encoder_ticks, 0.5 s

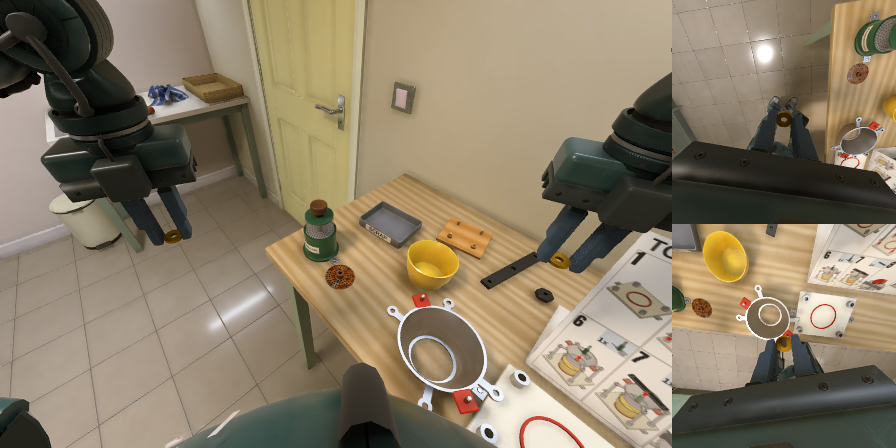R joints 122 62 -96 125 -65 99 -91, 334 -233 319, 0 1 -100, -42 -91 -1, 21. L joints 121 62 -95 125 -65 100 -91, 335 236 317, -1 0 -100, 42 -91 0, 21. Torso joints 491. Base. Head 5 42. Camera 114 8 546, 74 6 -67, 9 -100 0
3432,2754,958,3475,1310,3174,1017,21,3420,2753,964,3467,1309,3182,1016,21,491,0,0,2048,2104,2527

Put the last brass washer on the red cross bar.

3432,2755,958,3475,1310,3174,1016,19,3420,2753,964,3468,1309,3182,1017,19,491,-125,-69,2047,2102,2527
